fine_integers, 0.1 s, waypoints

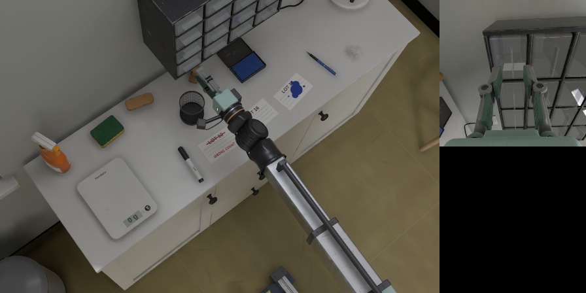R 1093 -76 295, 100 0 0, 0 0 100, 32. Camera 533 385 1693, 24 -25 -94, -62 -79 5
109259,-7594,29505,12092,12072,12131,3206

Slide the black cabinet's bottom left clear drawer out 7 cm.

111820,-7572,29505,12092,12069,12134,3210
